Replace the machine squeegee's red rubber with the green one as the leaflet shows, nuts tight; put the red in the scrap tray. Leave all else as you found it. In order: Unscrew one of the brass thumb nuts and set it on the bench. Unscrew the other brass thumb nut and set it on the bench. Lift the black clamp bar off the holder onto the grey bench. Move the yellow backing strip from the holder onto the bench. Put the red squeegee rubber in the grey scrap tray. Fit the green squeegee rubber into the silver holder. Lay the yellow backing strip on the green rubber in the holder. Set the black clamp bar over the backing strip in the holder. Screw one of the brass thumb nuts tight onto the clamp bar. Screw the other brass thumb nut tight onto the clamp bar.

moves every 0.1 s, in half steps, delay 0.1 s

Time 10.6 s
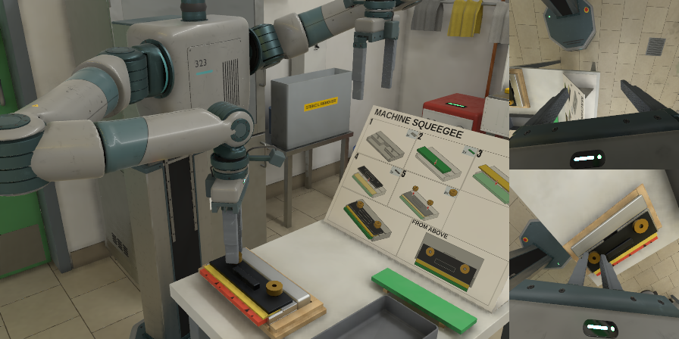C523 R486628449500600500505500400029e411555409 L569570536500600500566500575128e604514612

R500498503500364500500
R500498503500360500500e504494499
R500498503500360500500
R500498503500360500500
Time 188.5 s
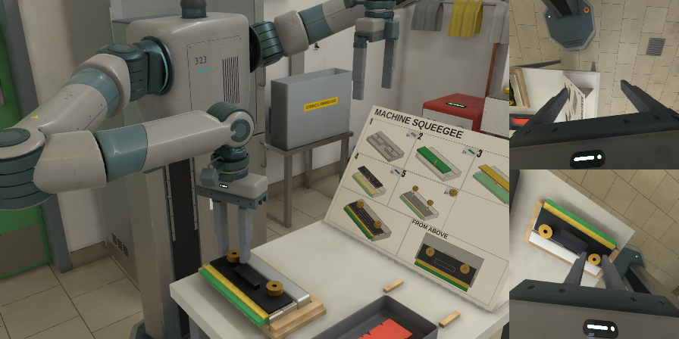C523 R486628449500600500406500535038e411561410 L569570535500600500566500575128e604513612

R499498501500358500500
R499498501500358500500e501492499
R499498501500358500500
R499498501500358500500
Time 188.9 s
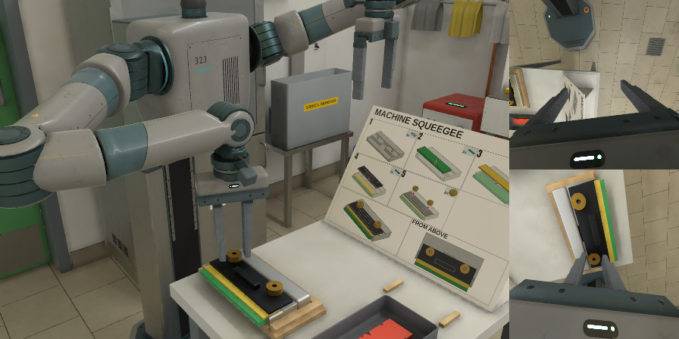C523 R486628449500600500410500457038e411560410 L569570536500600500566500575128e604513612

R500498503500358500500
R499498501500358500500e501492499
R499498501500358500500
R499498501500358500500
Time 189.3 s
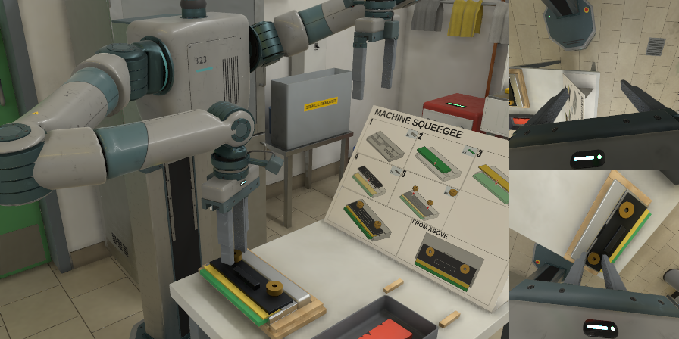C523 R486628449500600500470500405038e411559410 L569570536500600500566500575128e604513612

R500498503501358499500
R500498503501356499500e503492500
R499498501500356500500
R499498501500358500500
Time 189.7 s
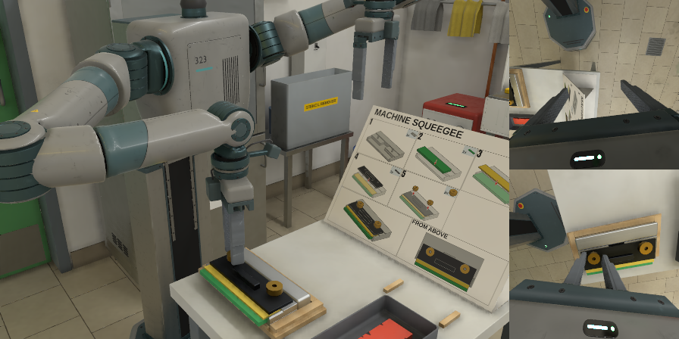C523 R486628449500600500548500413038e411558410 L569570536500600500566500575128e604513612

R499498501500358500500
R499498501500358500500e501492499
R499498501500358500500
R499498501500358500500
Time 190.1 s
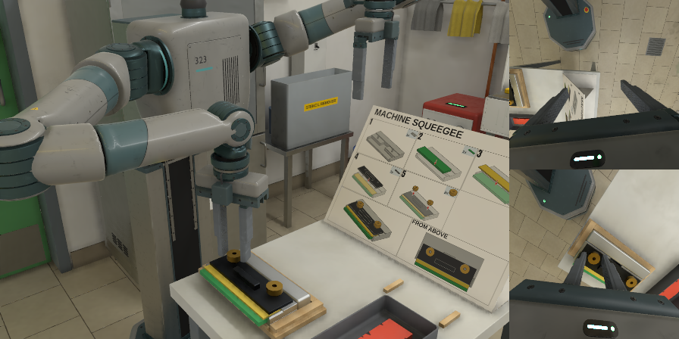C523 R486628449500600500597500475038e411557410 L569570536500600500566500575128e604513612

R500500503500358500500
R500500503500358500500e504492499
R500498503500358500500
R499498501500358500500
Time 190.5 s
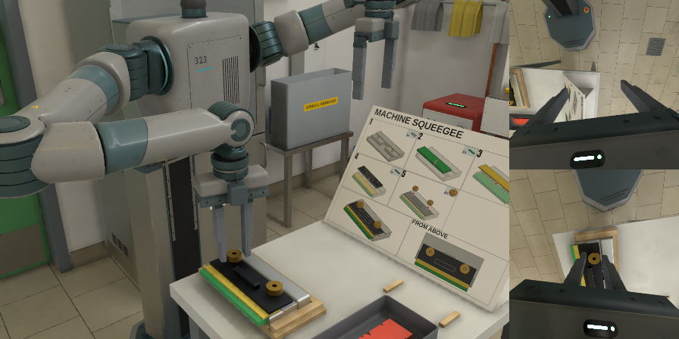C523 R486628449500600500585500553038e411556409 L569570536500600500566500575128e604513612

R499498501500358500500
R499498501500358500500
R499498501500358500500e501494499
R499498501500364500500
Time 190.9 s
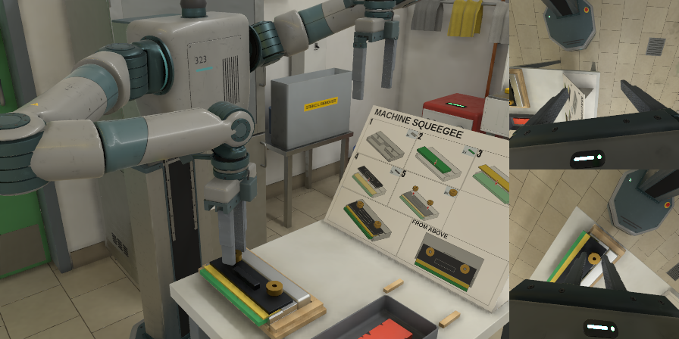C523 R486628449500600500520500598038e411556409 L569570536500600500566500575128e604513612

R499498501500402500500
R499498501500446500462
hold
R499498501499504499500
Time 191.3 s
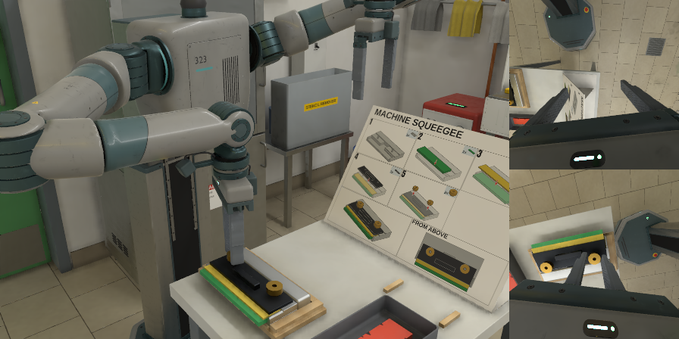C523 R486628449500600500468499595028e411555409 L569570536500600500566500575128e604513612

R499498501499546499500
R499498501499592499500e500500500
R499498501500626500500
R499498501500640500500
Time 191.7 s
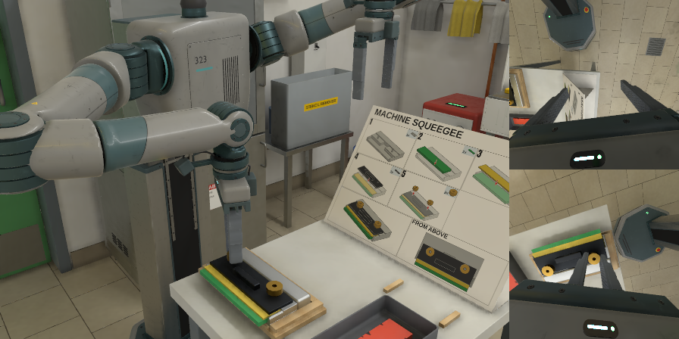C523 R486628449500600500497500600028e411556410 L569570536500600500566500575128e604513612

R499498501500642500500
R499498501500644500500e503506500
R499498501500644500500
R499498501500644500500
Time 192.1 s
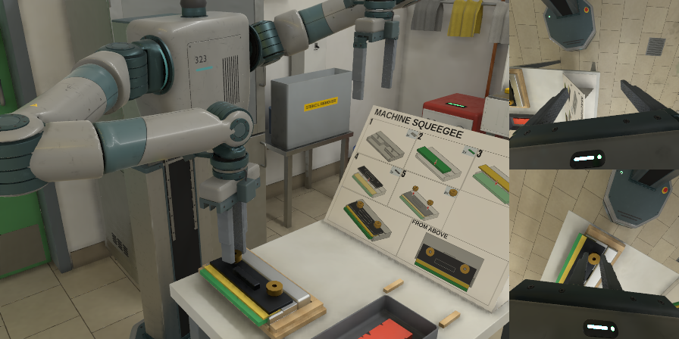C523 R486628449501600500570500571028e411557410 L569570536500600500566500575128e604513612

R499498501500644500500e506502500
R499498501501644501500
R499498501501644501500
R499498501500644500500
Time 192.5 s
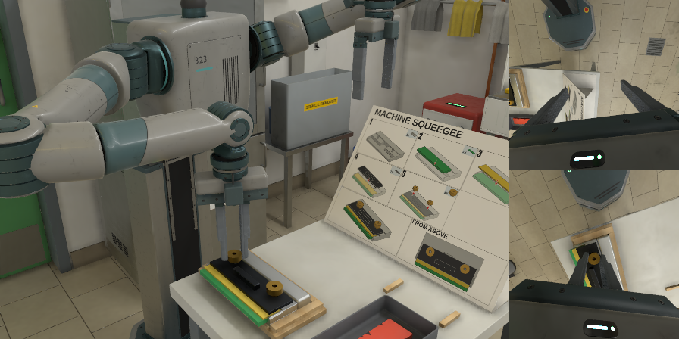C523 R486628449500600500600500497028e411558410 L569570536500600500566500575128e604513612

R499498501500644500500e503506500
R499498501500644500500
R499500501500646500500
R499500501500646500500e503506500
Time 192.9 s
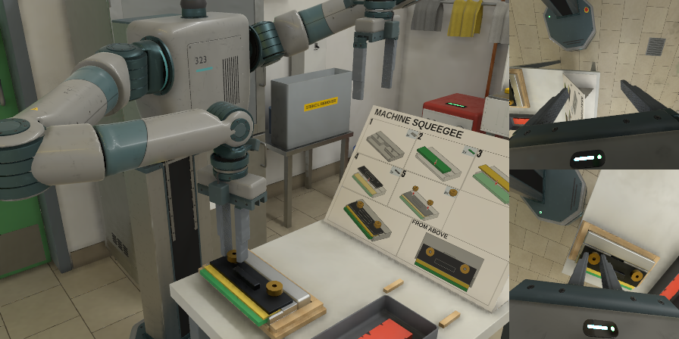C523 R486628449500600500566500425028e411559410 L569570536500600500566500575128e604513612

R499500501500644500500
R499500501500644500500
R499500501500644500500e503508500
R499500501500644500500
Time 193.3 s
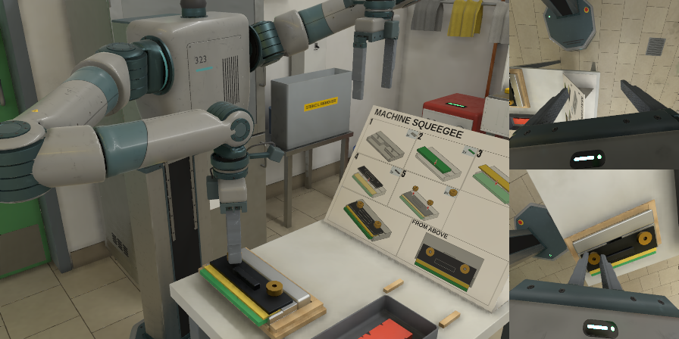C523 R486628449500600500489500401028e411560410 L569570536500600500566500575128e604513612

R499500501500644500500
R499500501500644500500e499504499
R499500501501644499500
R499500501500644500500
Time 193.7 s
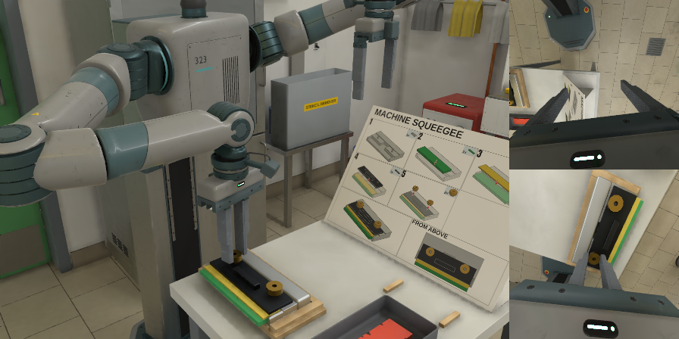C523 R486628449500600500420500440028e411561410 L569570536500600500566500575128e604513612

R499500501500646500500
R499500501500646500500e500506500
R499500501500644500500
R499500501500636500500
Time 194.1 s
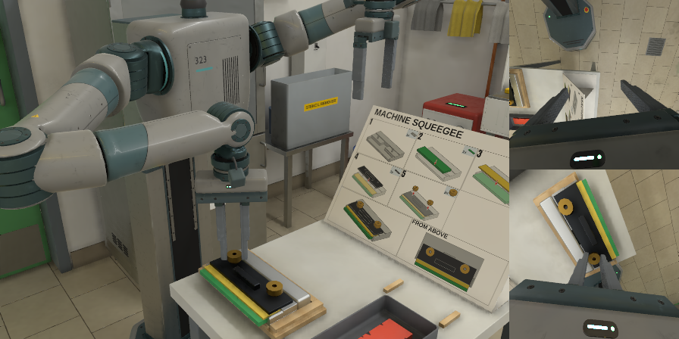C523 R486628449500600500402500518028e411562410 L569570536500600500566500575128e604513612

R499500501500598500500
R499500501500556500500
hold
hold
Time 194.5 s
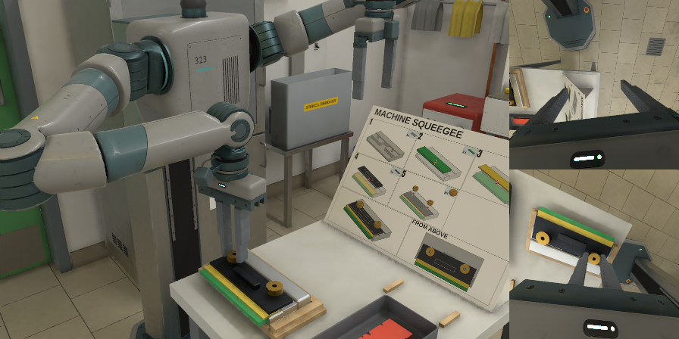C523 R486628449500600500425500566028e411563410 L569570536500600500566500575128e604513612

hold
hold
R499496501500490500510
R499496501500476500500
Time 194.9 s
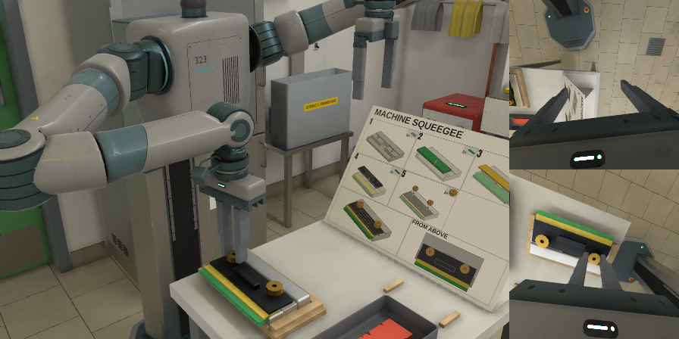C523 R486628449500600500425500566038e411563410 L569570536500600500566500575128e604513612

R499494501500440500500
R500496503499402499500e501492499
R500496503499374499500
R500498503499362499500
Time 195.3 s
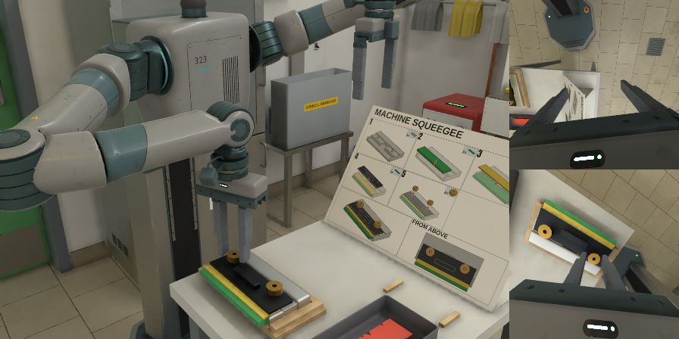C523 R486628449500600500407500536038e411562410 L569570536500600500566500575128e604513612

R499498501500360500500e501492499
R499498501500358500500
R499498501500358500500
R499498501500358500500
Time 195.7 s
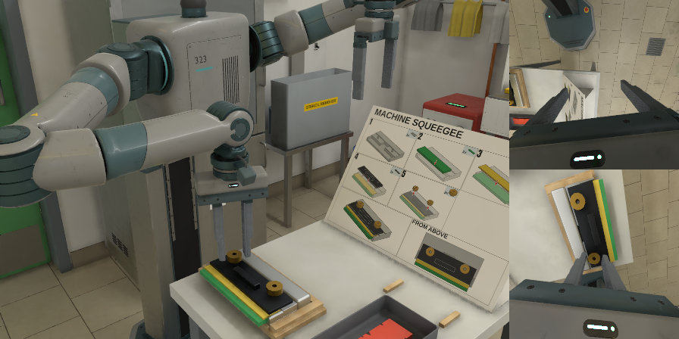C523 R486628449500600500409500458038e411561410 L569570536500600500566500575128e604513612

R499498501500358500500e501492499
R499498501500358500500
R499498501500358500500
R500498503500358500500
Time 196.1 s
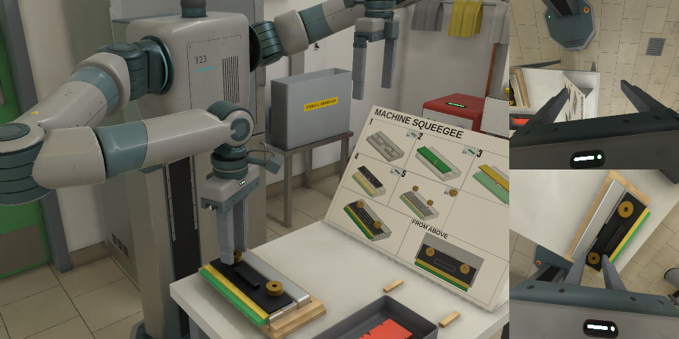C523 R486628449500600500478500402038e411560410 L569570536500600500566500575128e604513612

R501498501500356500500e503492497
R501498501500356500500
R499498501500358500500
R497498503500358500500
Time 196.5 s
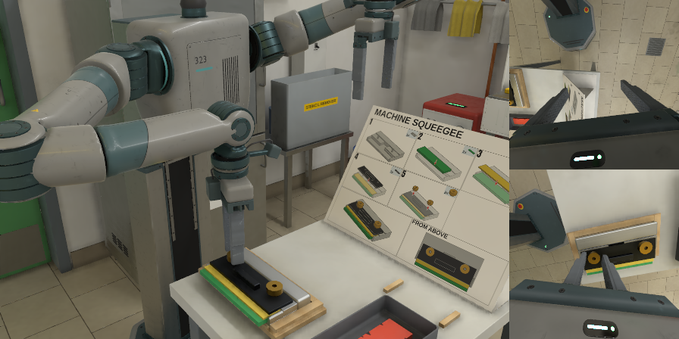C523 R486628449500600500548500412038e411559410 L569570536500600500566500575128e604513612

R499498501500358500500e499494499
R499498501500358500500
R499498501500358500500
R499498501500358500500e501490499
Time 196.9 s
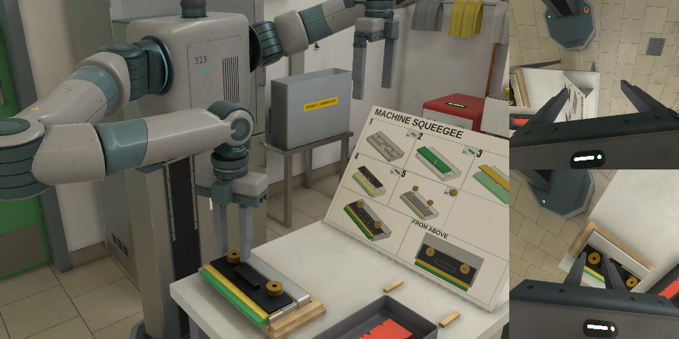C523 R486627449500600500597500474038e411558410 L569570536500600500566500575128e604513612

R499498501500358500500
R500498503500358500500
R500498503500358500500
R500498503500358500500e501494499
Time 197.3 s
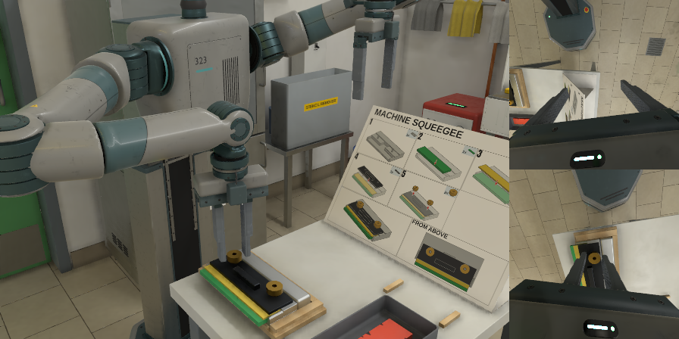C523 R486627449500600500585500552038e411557409 L569570536500600500566500575128e604513612

R499500501500358500500
R499498501500358500500
R499500501500358500500
R499498501500364500500e504492499
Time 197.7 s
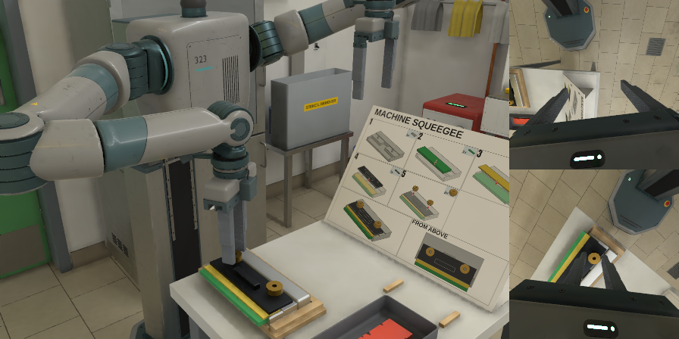C523 R486628449500600500521500598038e411556410 L569570536500600500566500575128e604513612

R499498501500402500500
R499498501499446499462
hold
R499498501500504500500
